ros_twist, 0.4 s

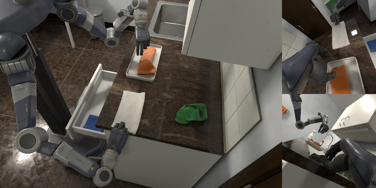R 494 -237 936, 6 82 -57, 5 57 82, 0, tips 15 41 123, 23 56 125, 6 55 124, -10 43 56, -22 42 51. L 477 178 1064, 3 -8 -100, -36 93 -9, 34, tips 15 -22 124, 24 -71 125, 7 -71 125, -10 -40 66, -21 -39 59. Base. Camera 658 -655 1761, -11 61 -79, 97 23 3

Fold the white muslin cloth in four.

right_twist: {linear: {x: -0.001, y: 0.026, z: 0.035}, angular: {x: -0.32, y: 0.03, z: 0.04}}
right_gripper: {position: 0.000}
right_thumb: {thumb_x: 0.000, thumb_y: 0.000, thumb_z: 0.000}
right_index: {index_x: 0.000, index_y: 0.000, index_z: 0.000}
right_middle: {middle_x: 0.000, middle_y: 0.000, middle_z: 0.000}
right_ring: {ring_x: 0.000, ring_y: 0.000, ring_z: 0.000}
right_little: {little_x: 0.000, little_y: 0.000, little_z: 0.000}
left_twist: {linear: {x: 0.000, y: 0.000, z: 0.000}, angular: {x: 0.00, y: 0.00, z: 0.00}}
left_gripper: {position: 0.034}
left_thumb: {thumb_x: 0.000, thumb_y: 0.000, thumb_z: 0.000}
left_index: {index_x: 0.000, index_y: 0.000, index_z: 0.000}
left_middle: {middle_x: 0.000, middle_y: 0.000, middle_z: 0.000}
left_ring: {ring_x: 0.000, ring_y: 0.000, ring_z: 0.000}
left_little: {little_x: 0.000, little_y: 0.000, little_z: 0.000}
cmd_vel: {linear: {x: 0.000, y: 0.000}, angular: {z: 0.000}}
